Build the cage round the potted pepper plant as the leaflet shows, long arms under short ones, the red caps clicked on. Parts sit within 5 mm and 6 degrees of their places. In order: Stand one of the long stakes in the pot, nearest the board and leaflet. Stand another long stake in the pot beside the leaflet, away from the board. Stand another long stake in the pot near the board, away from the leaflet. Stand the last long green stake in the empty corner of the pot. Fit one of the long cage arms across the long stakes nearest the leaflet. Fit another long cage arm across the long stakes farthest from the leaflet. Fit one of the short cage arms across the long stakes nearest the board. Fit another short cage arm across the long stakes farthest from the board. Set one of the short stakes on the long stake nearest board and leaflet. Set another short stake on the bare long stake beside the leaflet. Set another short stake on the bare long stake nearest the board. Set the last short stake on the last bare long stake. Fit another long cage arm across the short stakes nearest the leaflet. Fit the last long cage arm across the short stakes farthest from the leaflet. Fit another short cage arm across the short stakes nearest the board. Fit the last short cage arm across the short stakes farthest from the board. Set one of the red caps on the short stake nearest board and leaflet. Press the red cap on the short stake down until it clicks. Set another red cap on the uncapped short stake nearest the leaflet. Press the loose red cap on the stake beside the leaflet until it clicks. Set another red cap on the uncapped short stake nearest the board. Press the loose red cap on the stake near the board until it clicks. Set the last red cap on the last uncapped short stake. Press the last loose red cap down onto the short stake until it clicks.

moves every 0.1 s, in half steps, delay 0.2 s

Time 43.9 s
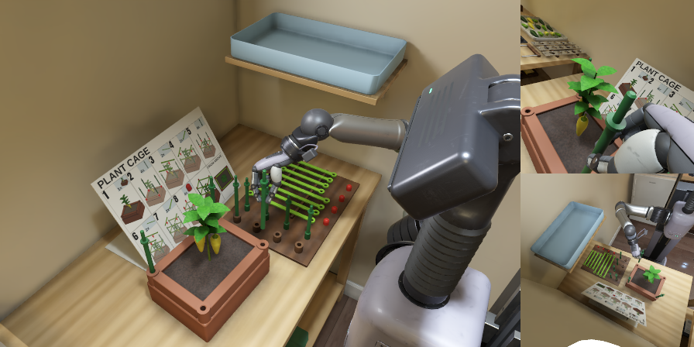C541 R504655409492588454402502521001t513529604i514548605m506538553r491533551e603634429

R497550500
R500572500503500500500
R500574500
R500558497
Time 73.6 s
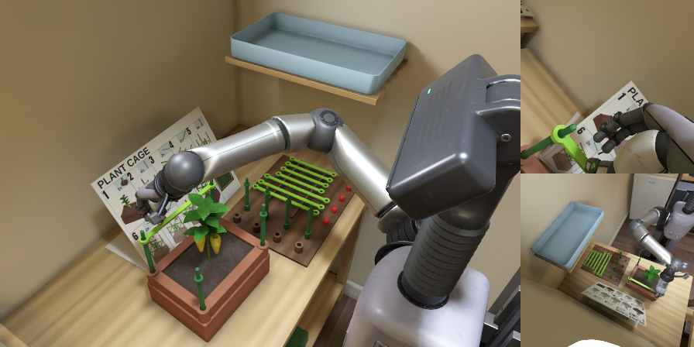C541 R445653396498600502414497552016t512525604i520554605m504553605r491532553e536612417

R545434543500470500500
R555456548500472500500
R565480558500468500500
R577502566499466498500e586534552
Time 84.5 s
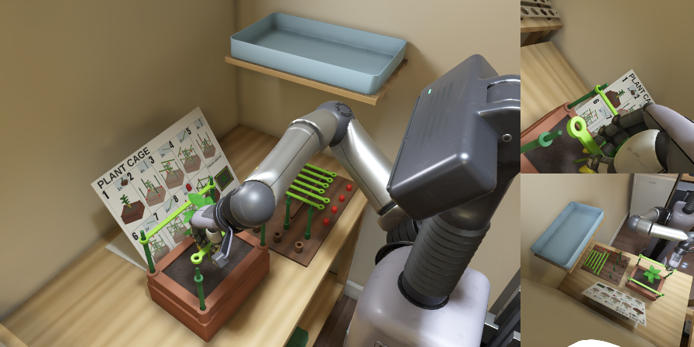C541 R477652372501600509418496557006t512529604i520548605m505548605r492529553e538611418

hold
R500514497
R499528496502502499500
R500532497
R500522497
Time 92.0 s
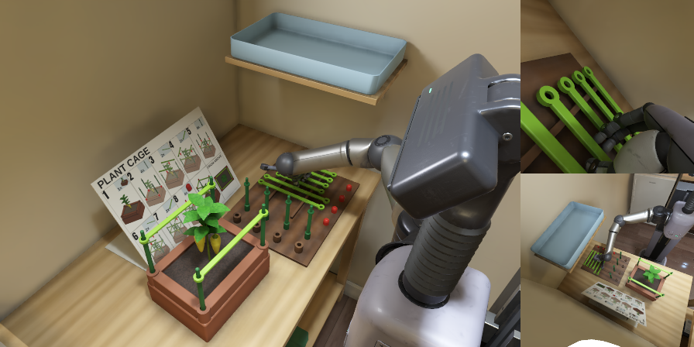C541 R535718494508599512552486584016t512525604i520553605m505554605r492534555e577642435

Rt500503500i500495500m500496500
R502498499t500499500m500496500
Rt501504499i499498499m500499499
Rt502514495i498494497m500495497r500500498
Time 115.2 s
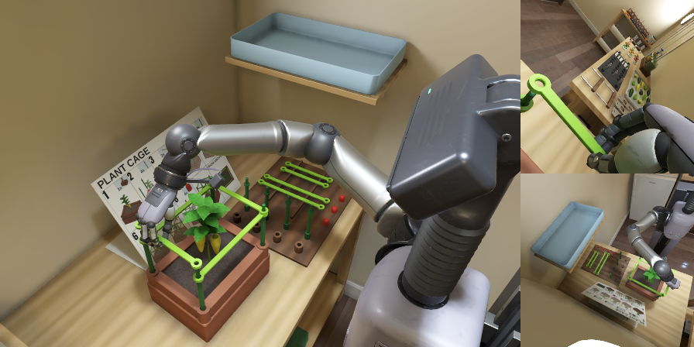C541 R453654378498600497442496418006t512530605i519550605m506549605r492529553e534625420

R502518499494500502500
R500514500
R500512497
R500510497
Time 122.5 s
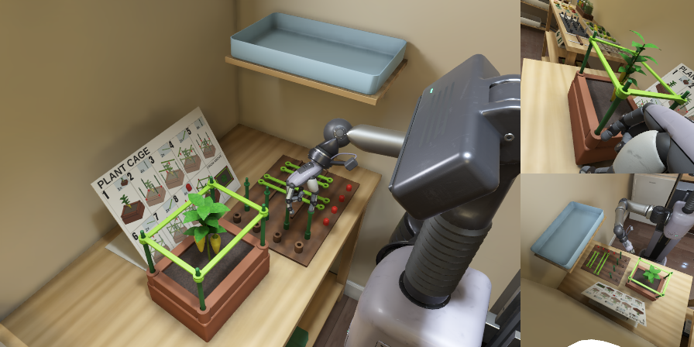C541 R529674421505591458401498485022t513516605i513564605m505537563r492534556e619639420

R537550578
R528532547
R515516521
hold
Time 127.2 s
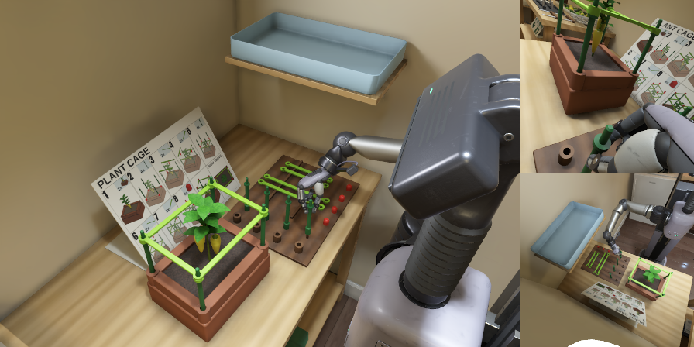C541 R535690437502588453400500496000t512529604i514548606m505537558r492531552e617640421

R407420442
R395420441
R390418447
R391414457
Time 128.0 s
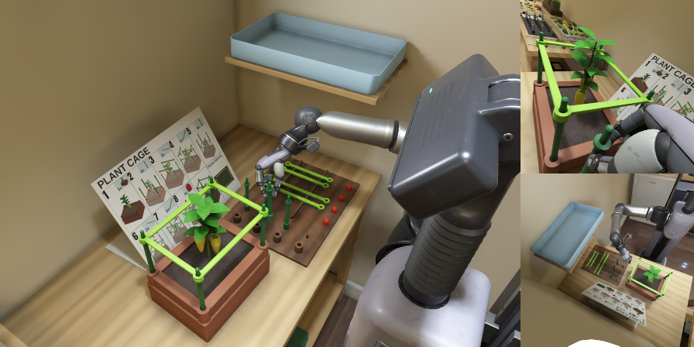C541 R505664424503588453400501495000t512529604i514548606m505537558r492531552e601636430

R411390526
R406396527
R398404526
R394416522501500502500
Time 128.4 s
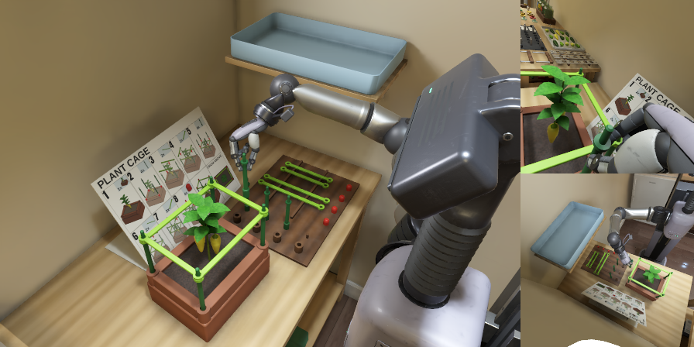C541 R490645429503588453400501495000t512529604i514548606m505537558r492531552e583630434

R403440514
R421466505
R453486499
R477494498
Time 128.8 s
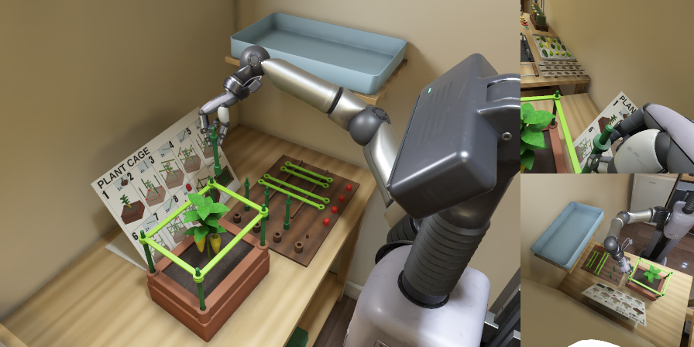C541 R472632432503588453400500495000t512529604i514548606m505537558r492531552e558620431

hold
hold
hold
hold
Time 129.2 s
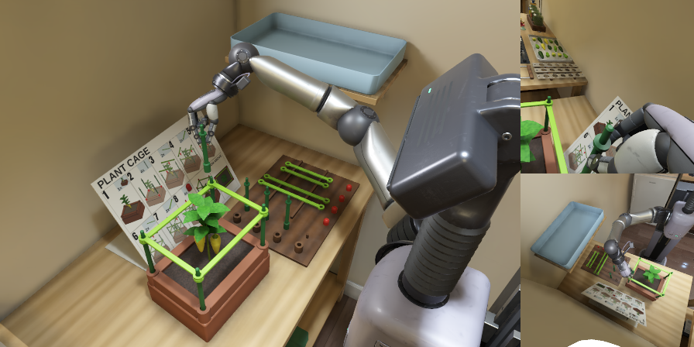C541 R469631433502588453400500495000t512529604i514548606m505537558r492531552e555620430

hold
R503498497
hold
R503498497
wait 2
R510508497500500503500
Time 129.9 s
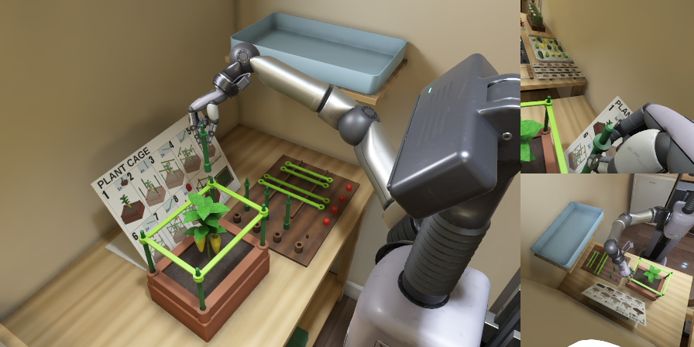C541 R469631433502588453400500495000t512529604i514548606m505537558r492531552e555620430

R516518497499500506500
R516522497
R512520498
R503514497
R500512497
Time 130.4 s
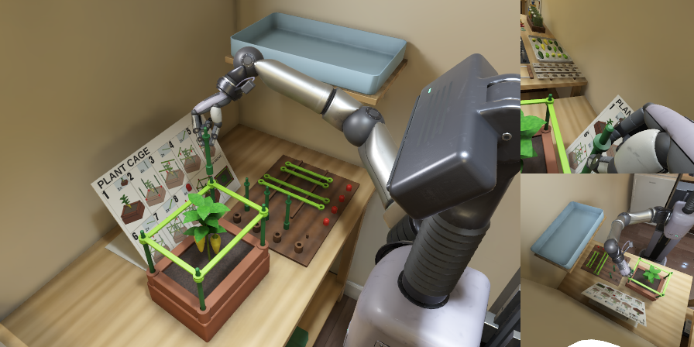C541 R471634433500588453400498495000t512529604i514548606m505537558r492531552e559621431

R500512497
R500512497
R500514497
R500516497
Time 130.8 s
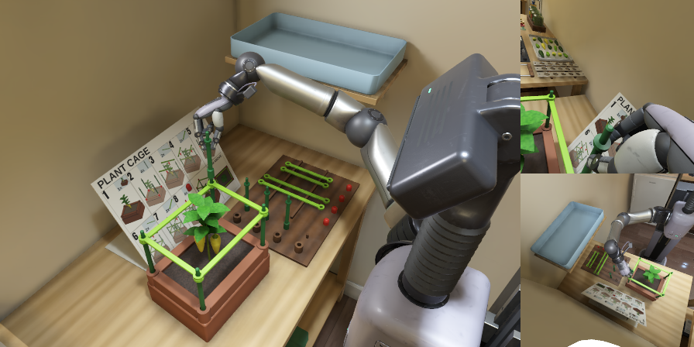C541 R471636433500588453400497495000t512529604i514548606m505537558r492531552e560622432

R500520497
R500520497
R500514497
hold
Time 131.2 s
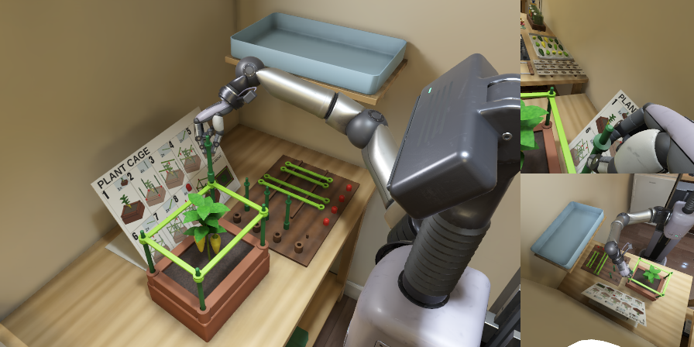C541 R471640433500588453400498495000t512529604i514548606m505537558r492531552e561624432

hold
R500498497t501507498i501493498r500499501
R500496497t500502499i500498499r500500501e496504501
R500492497t500499500i500501500r500501500e497504500
R500492497t500498500i500502500r500501499
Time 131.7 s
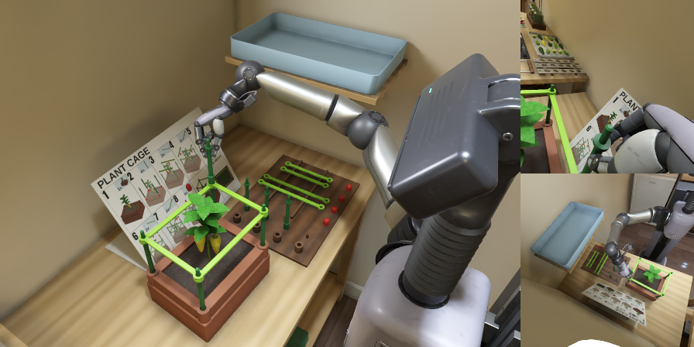C541 R471641433500588453400497495001t513529604i514548606m505537558r492531553e561624432

R500490497t500497500i500503500
R500484497t500496500i500504500
R500456497t500489500i499512499m500500502r500501502
R502428496t500488500i499514499
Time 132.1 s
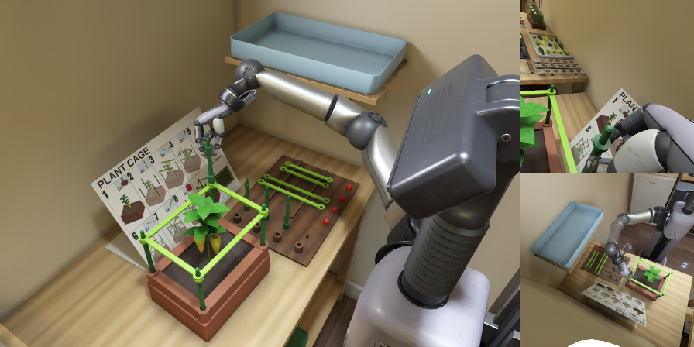C541 R471640433500588453400498495004t512526604i514550606m505537558r492532552e561624432

R507414492m500499503r500502503
R513422487m500500502
R529450482m500500502
R547478475
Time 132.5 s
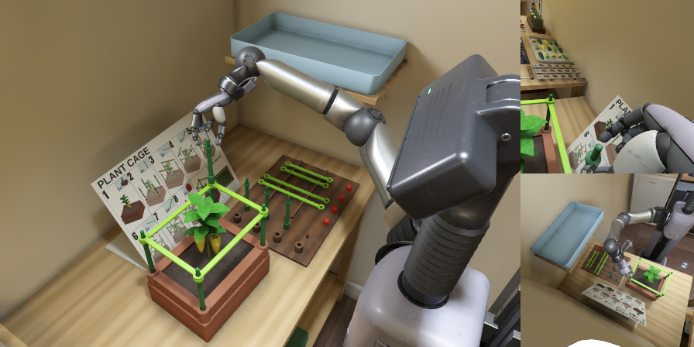C541 R472629432500588453400498495022t512515604i513564605m505536561r492533555e559619430

R567514469e576522521
R583540459e596540523
R592564451500500497500
R596580448
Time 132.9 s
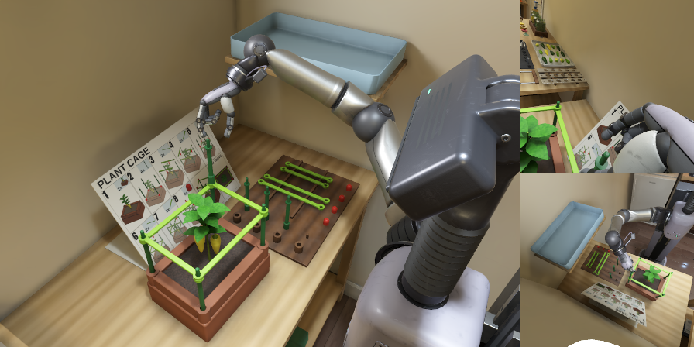C541 R480627428500588453400498495024t512514604i513565605m505536562r492534555e570621433

R597590452
R597598460
R592602477
R585604493500498497500
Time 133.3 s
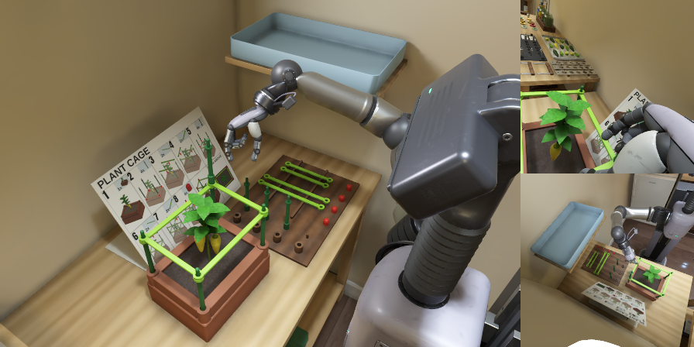C541 R496640421501588453400498496024t512514604i513565605m505536562r492534555e590629433

R571602512
R561598528
R552594545
R546592560
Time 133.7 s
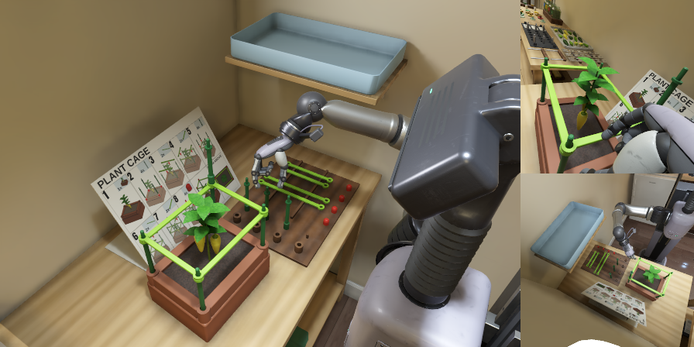C541 R510658420501588453400499495024t512514604i513565605m505536562r492534555e604636429

R542584577
R536572589
R529558593
R519548587
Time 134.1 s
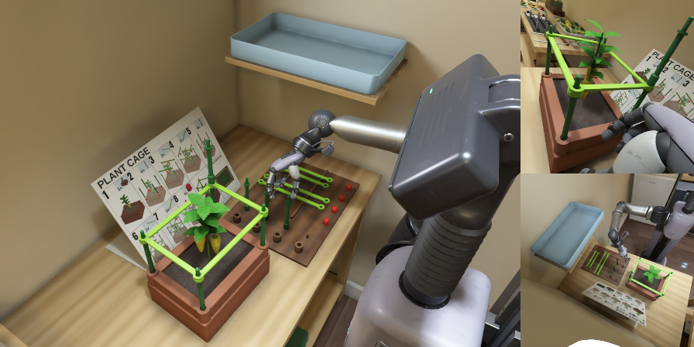C541 R518673430502588453400499495024t512514604i513565605m505536562r492534555e608638427

R513548570
R508548551
R504536530502502499500
hold
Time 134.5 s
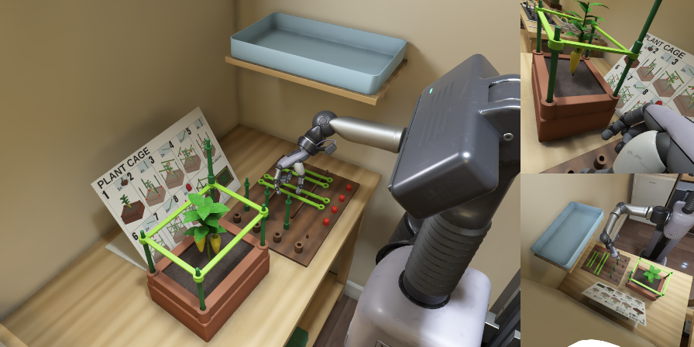C541 R521681443502588453400499495024t512514604i513565605m505536562r492534555e606638428

hold
hold
hold
hold
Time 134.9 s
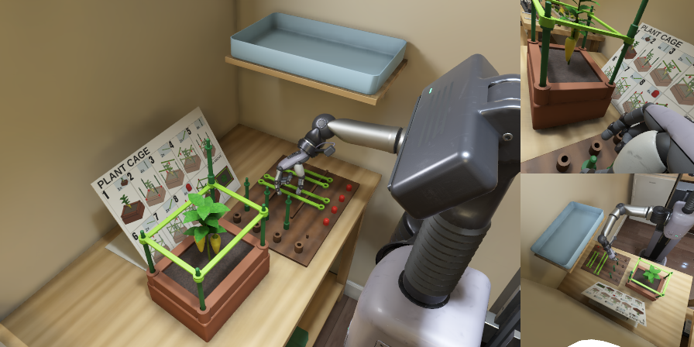C541 R522685447502588453400500496024t512514604i513565605m505536562r492534555e604638429

hold
R497498497
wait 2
R497528500t501506500i500496500
R497554500500498500500
R499570498
R499564498t500504500i500496500
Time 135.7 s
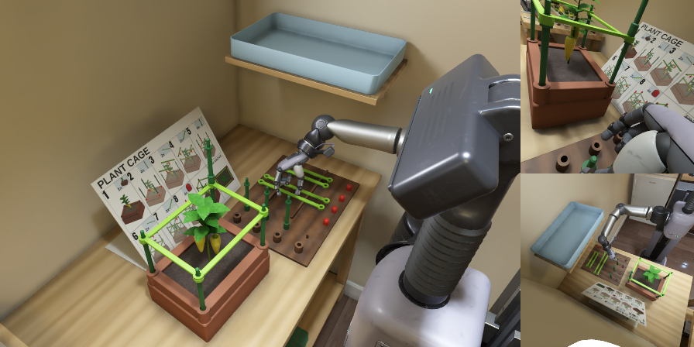C541 R521689447502588453400500496019t513517604i513562605m505536562r492534555e603638429

R499548498t500504500i500496500
R499530498
R499514498t500504500i500496500
Rt500504500i500496500
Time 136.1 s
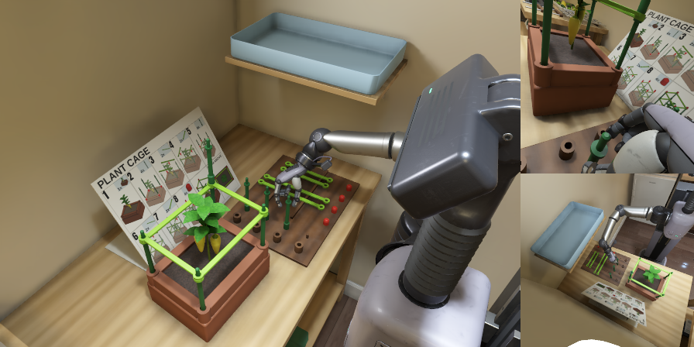C541 R521698447502588453400500495014t513521605i513559605m505536562r492534555e601639430

Rt500504500
Rt500504500i500496500
Rt500504500i500496500
Rt500504500i500496500
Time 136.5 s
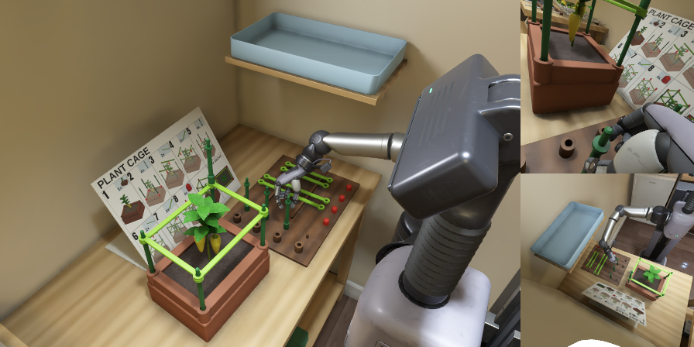C541 R521699447502588453400500495007t513526605i513554605m505536562r492534555e601639430

Rt500504500i500496500
Rt499505500i500496500
Rt499501500i500495500
Rt500504499i500496499
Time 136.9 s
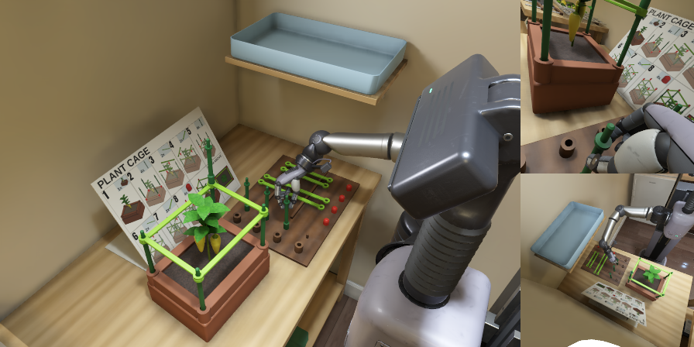C541 R521699447502588453400500495001t513530605i513551606m505536562r492534555e601639430

Rr500498500
Ri501498498
hold
Rr500498499
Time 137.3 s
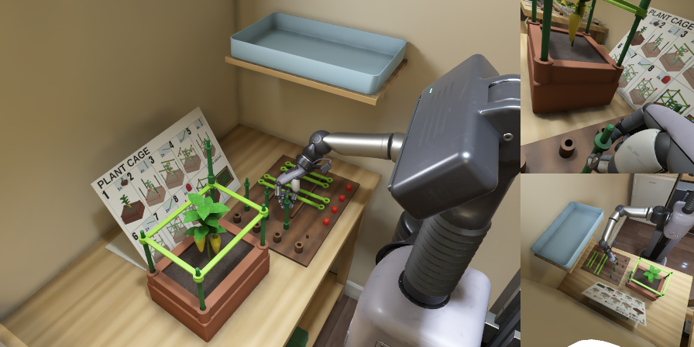C541 R521699447502588453400500495001t513530605i513550605m505537562r492532556e601639430

hold
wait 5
R499476498
R499454496
R498432491
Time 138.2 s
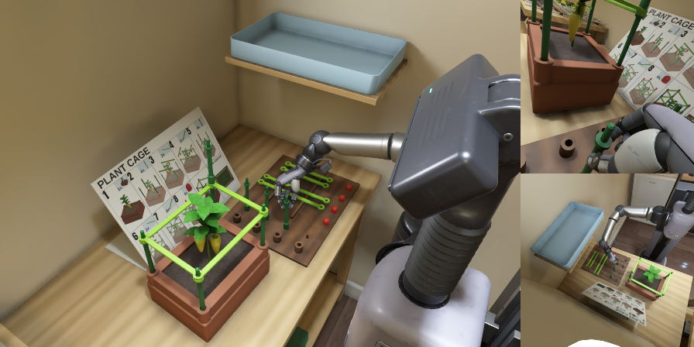C541 R521699447502588453400500495001t513530605i514550605m505537562r492530555e601639430

R493426482
R485432466499504498500
R478440448499508498500
R472448430500510500500
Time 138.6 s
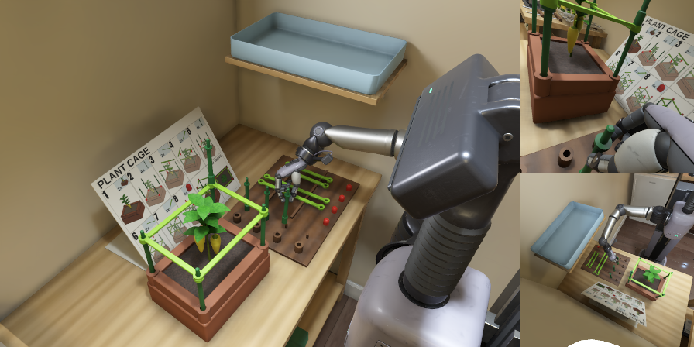C541 R521689446502588453400500495001t513530605i514550605m505537562r492530555e604638429

R467446421500512500500
R466432414500514500500
R469416411500516500500
R480396415498518501500
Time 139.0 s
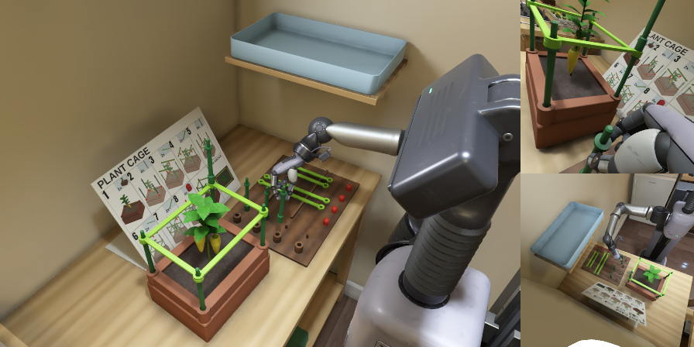C541 R516679435500588453400500501001t513530605i514550605m505537562r492530555e607638427

R491382425498518501500
R501372438498520501500
R507368445500518500500
R508366452499518498500
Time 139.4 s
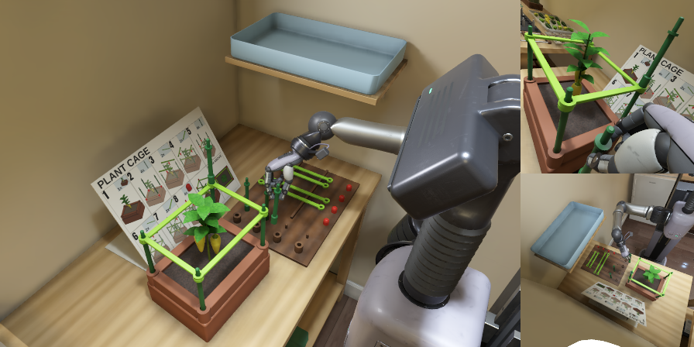C541 R512662422495588453401500511001t513530605i514550605m505537562r492530555e610637426

R506366457499518498500
R498366456499518498500
R488368456500518500500
R463374455500518500500e428448525
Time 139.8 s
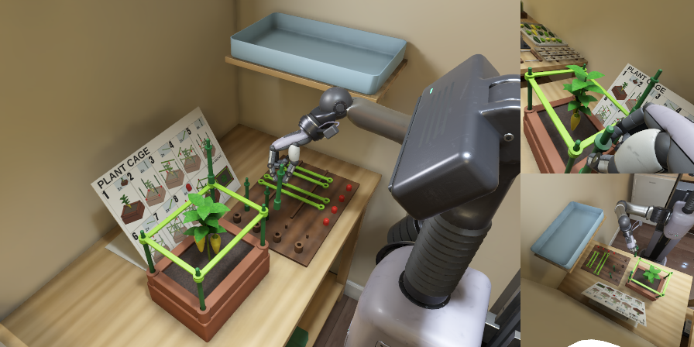C541 R513643415490588454402500521001t513530605i514550605m505537562r492530555e608635427

R441386453500518500500e406440524
R413410452497518500500
R390436453498518501500
R375462457498518501500
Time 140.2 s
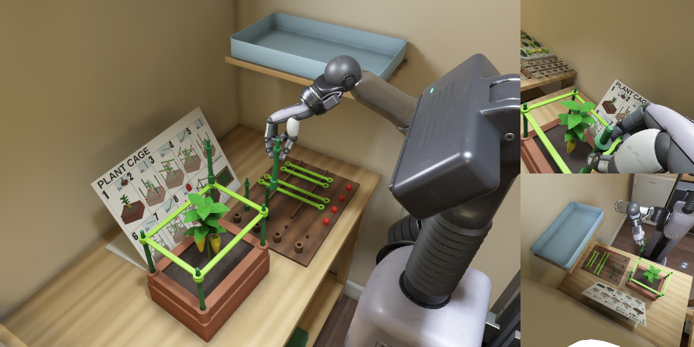C541 R507619407485588456405501532001t513530605i514550605m505537562r492530555e592624432

R366482459500518500500
R365498463500516500500
R363510464501514502500e391468480
R364520466e392478474
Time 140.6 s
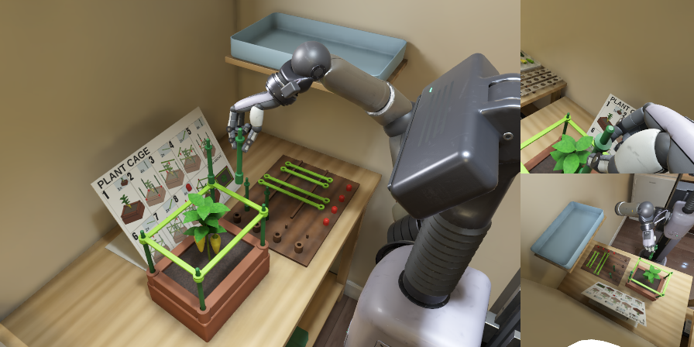C541 R486613400481588456409501542001t513530605i514550605m505537562r492530555e573614431

R364526466e392484469
R365534467e393492463
R368540468e395498459
R378548470e405508459
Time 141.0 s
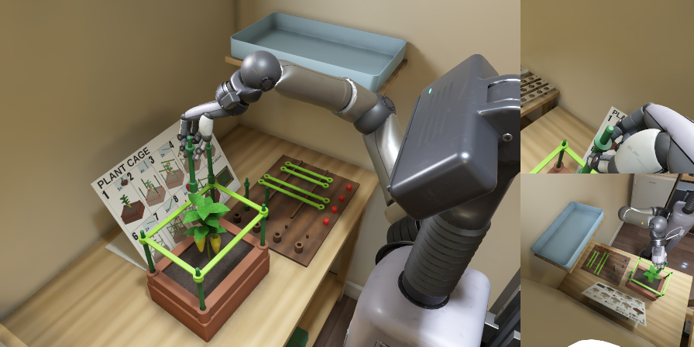C541 R463616395479588458411501546001t513530605i514550605m505537562r492530555e555611426

R392556472e417514461
R417564477e439522472
R442566485
R468548492
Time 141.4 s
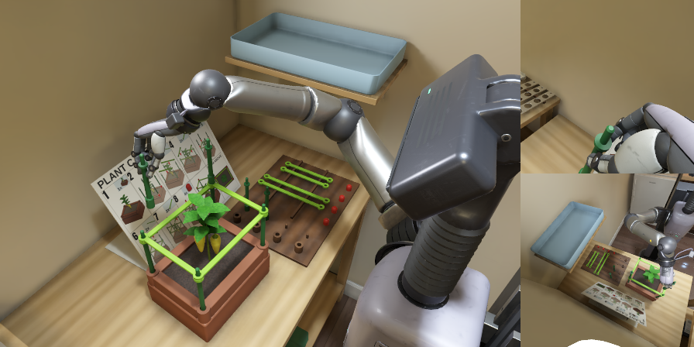C541 R443624390479588458411501546001t513530605i514550605m505537562r492530555e540612420

hold
R497506497
hold
hold
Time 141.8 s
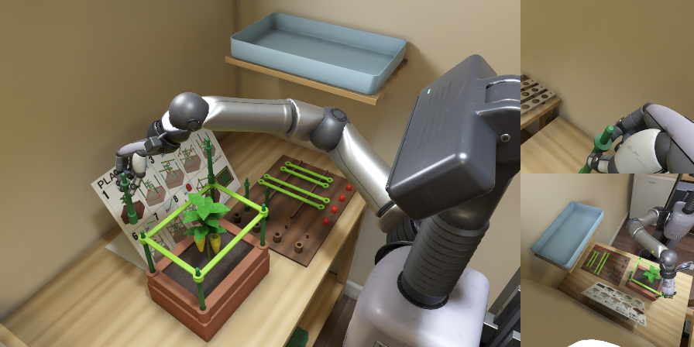C541 R437631389478588458411500546001t513530605i514550605m505537562r492530555e537615419

hold
hold
hold
R503498497
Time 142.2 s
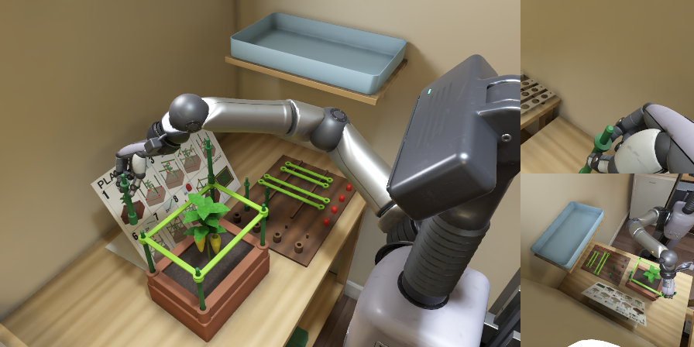C541 R437631389478588458411500546001t513530605i514550605m505537562r492530555e537615419

hold
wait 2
R509506492499500496500
R517512489498500491500
R517516489500500490500
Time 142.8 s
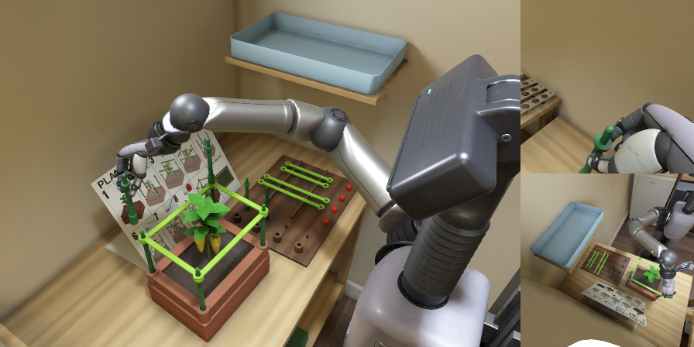C541 R437631389478588458411500546001t513530605i514550605m505537562r492530555e537615419

R509514492
R503514495
R502514496
R500512497
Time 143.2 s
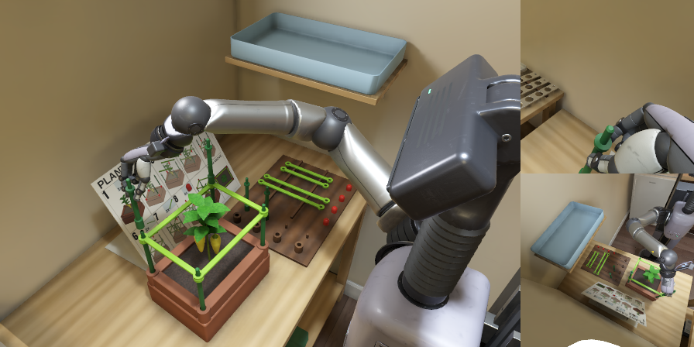C541 R440634388482589457411504546001t513530605i514550605m505537562r492530555e538615419

R500512497
R500512497
R500512497
R500514497
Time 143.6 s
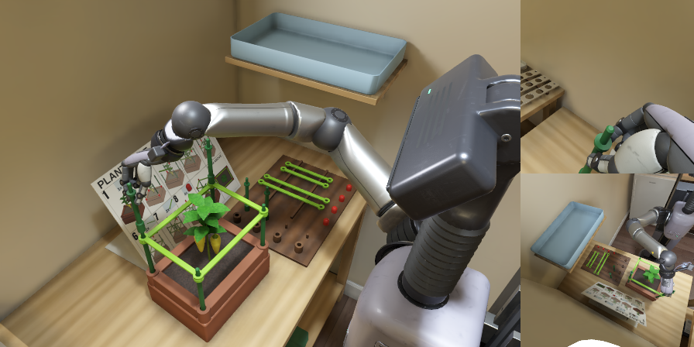C541 R440636388483589457411505546001t513530605i514550605m505537562r492530555e538616420

R500516497
R500520497
R500518497
R502514499
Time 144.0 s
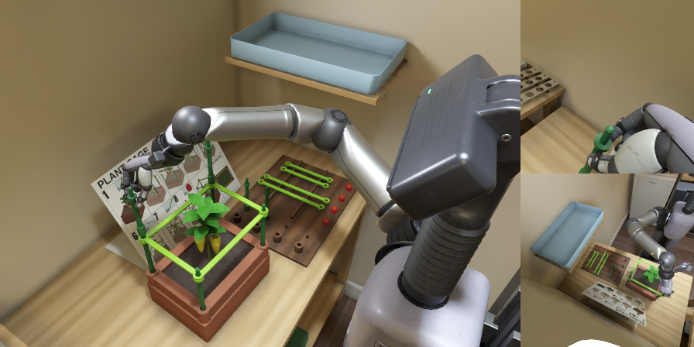C541 R440639388483589457411505546001t513530605i514550605m505537562r492530555e538617421

hold
hold
hold
hold
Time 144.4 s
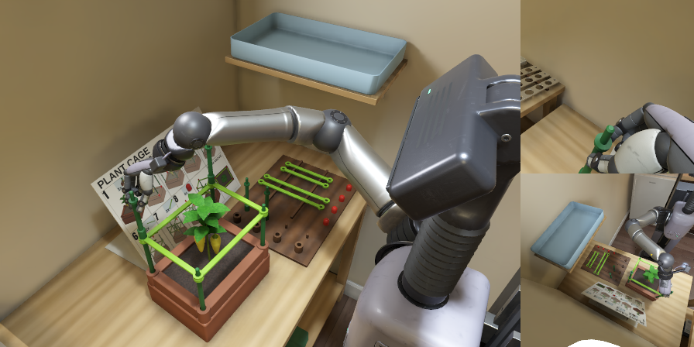C541 R440641388482589457411505546001t513530605i514550605m505537562r492530555e538617421

R500498497t500502500i500499500r500499500
R500496497t499500500i500500501r500500499
R500494497t500498500i500502500r500501500e494506499
R499492496t500497500i500503500r500501500
R500490497t500496500i500504500
R500484497t500490500i500508500
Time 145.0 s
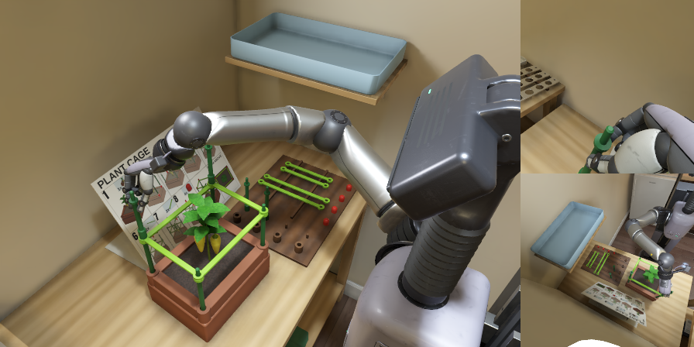C541 R440641388483589458411505546002t513529605i514551605m505537562r492531554e538617421

R500458497t500486500i499512500r500502501
R500430497i499509500
R504414499500502500500r500502501
R510416502
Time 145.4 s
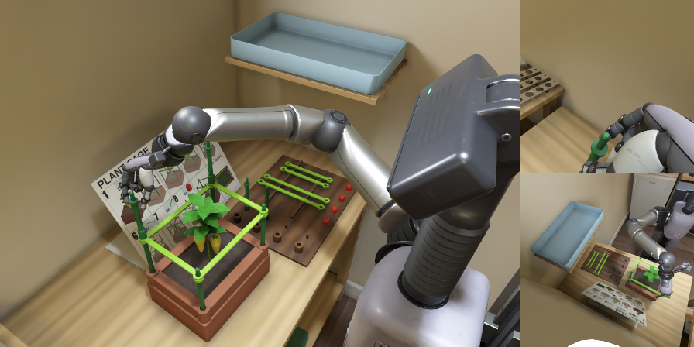C541 R440635388483589457411505546020t513517605i513563605m505537562r492532555e538615420

R523434512500504500500i500501500r500501500e512478498
R536456525501506502500
R556480540500510503500
R573498549500512503500
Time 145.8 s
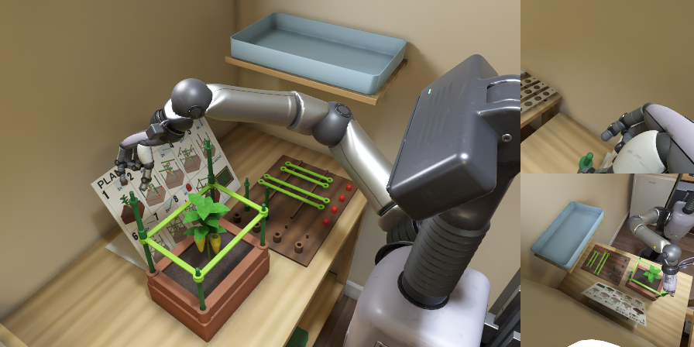C541 R443624390482589458412505548024t513514605i513564605m505537562r492533555e539611419

R589514556500514500500
R598528560500514500500e601526552
R603544561500514500500e607540550
R604556562500514500500e612546543
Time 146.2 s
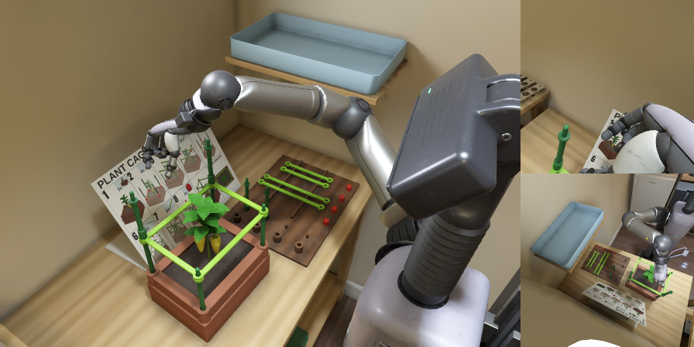C541 R456625399477589459416504555024t513514605i513565605m505537562r492533555e553612427

R603562561500516500500e616550535
R600566560500516500500e614548523
R599568562501516502500e617552514
R596570564503516500500e615556505
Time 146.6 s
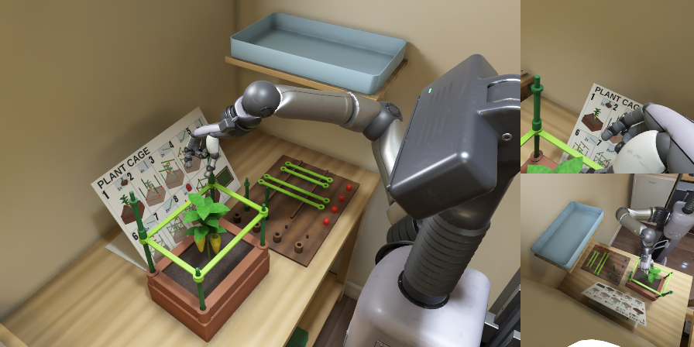C541 R471633409473588461421503561024t513514605i513565605m505537562r492533555e568618432

R592570569502516499500
R586570574502516499500
R580572579500516500500
R574574584501516502500
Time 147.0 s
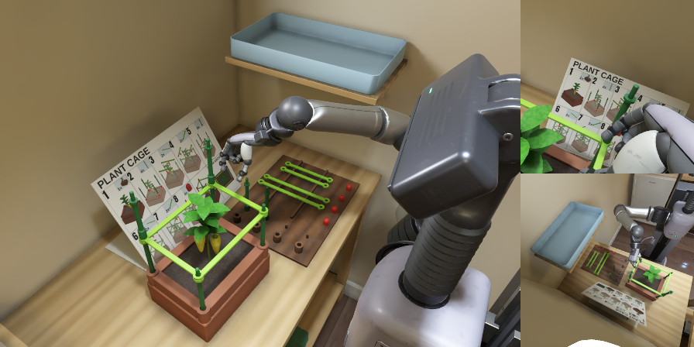C541 R489647422469588465428502569024t513514605i513565605m505537562r492533555e592630433

R565574589501516502500
R554578592503516500500
R544582593500516500500
R539586592500516500500
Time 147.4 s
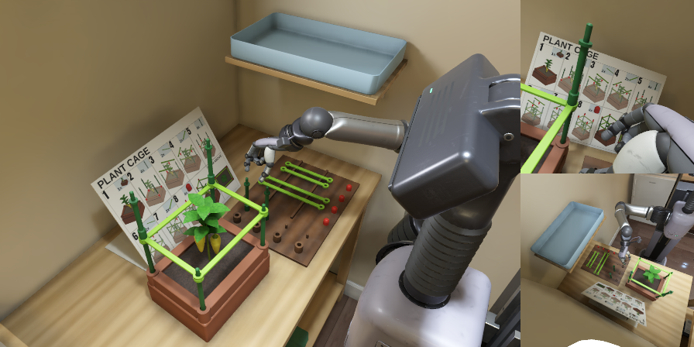C541 R501659436465588468434501575024t513514605i513565605m505537562r492533555e606636428

R530588584500516500500
R522590575503516500500
R514588556503514500500
R509580536503512500500
